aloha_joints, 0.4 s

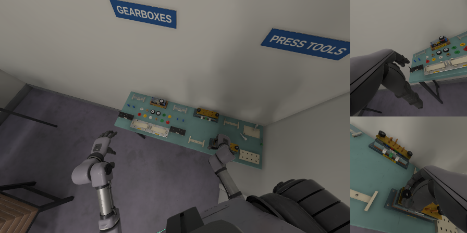R joints -36 1 108 -32 -50 63, 241 -343 84, -1 1 -100, 70 -71 -1, 21, tips 15 29 124, 22 66 125, 5 64 125, -12 43 56, -28 40 51. L joints -14 14 123 22 -58 -7, 435 276 231, 21 -9 -97, -94 24 -23, 96, tips 15 12 123, 26 -105 124, 5 -106 125, -16 -106 122, -40 -102 103. Torso joints 646. Base. Camera 212 -19 933, 34 -13 -93, -35 -94 0
[-0.247, 0.247, 2.150, 0.381, -1.021, -0.117, 1.00, 0.015, 0.012, 0.123, 0.026, -0.105, 0.124, 0.005, -0.106, 0.125, -0.016, -0.106, 0.122, -0.040, -0.102, 0.103, -0.625, 0.023, 1.884, -0.562, -0.874, 1.095, 0.22, 0.015, 0.029, 0.124, 0.022, 0.066, 0.125, 0.005, 0.064, 0.125, -0.012, 0.043, 0.056, -0.028, 0.040, 0.051, 0.646, 0.000, 0.000, 0.000]

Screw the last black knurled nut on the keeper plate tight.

[-0.247, 0.247, 2.150, 0.382, -1.021, -0.117, 1.00, 0.015, 0.012, 0.123, 0.026, -0.105, 0.124, 0.005, -0.106, 0.125, -0.016, -0.106, 0.122, -0.040, -0.102, 0.103, -0.460, -0.100, 1.784, -0.757, -1.292, 1.613, 0.07, 0.015, 0.032, 0.123, 0.022, 0.064, 0.124, 0.005, 0.063, 0.124, -0.012, 0.043, 0.056, -0.027, 0.040, 0.051, 0.646, 0.000, 0.000, 0.000]
